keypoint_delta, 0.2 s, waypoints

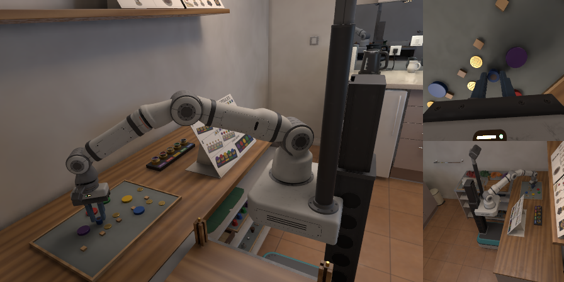R -444 589 746, 0 100 0, -99 0 -16, 25. Base. Camera 625, -3 40 91, 100 8 0

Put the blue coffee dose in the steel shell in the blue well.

R500450510493500499507500501 B500500500
